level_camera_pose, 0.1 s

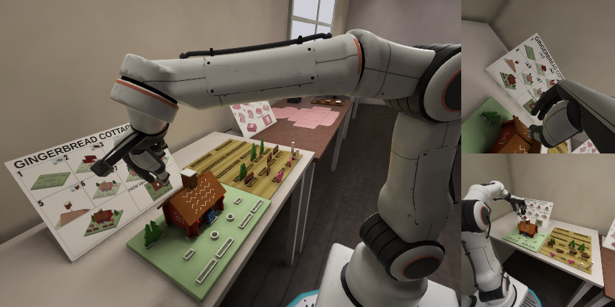R -200 286 446, 14 93 33, -82 -8 57, 21, tips 21 46 177, 34 87 178, 9 88 177, -14 57 94, -31 56 84. Base. Camera 482, -2 46 89, 100 5 0
R450572362514593533418492557021t500500500i500500500m500500500r500500500l500500500 B500500500

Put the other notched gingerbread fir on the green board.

R458568371512595530418492557022t500499500i500501500
